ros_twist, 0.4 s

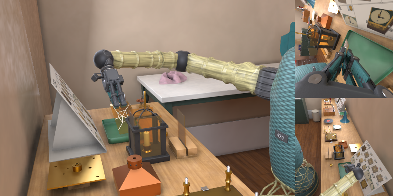R 683 -346 118, -13 73 -67, 13 -66 -74, 2. Camera 846 747 462, -24 -93 -28, -97 26 -4

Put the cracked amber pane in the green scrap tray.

twist: {linear: {x: -0.002, y: 0.003, z: -0.056}, angular: {x: 0.00, y: 0.00, z: 0.00}}
gripper: {position: 0.000}
